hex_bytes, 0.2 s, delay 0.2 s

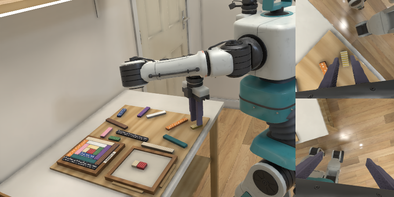R 425 418 1297, 0 100 0, 80 0 60, 128. L 138 625 1045, 0 100 0, 43 0 -90, 34. Camera 669, -5 43 90, 99 11 0

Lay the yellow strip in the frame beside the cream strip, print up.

8008008008008008000007FB80586D800800800BCC
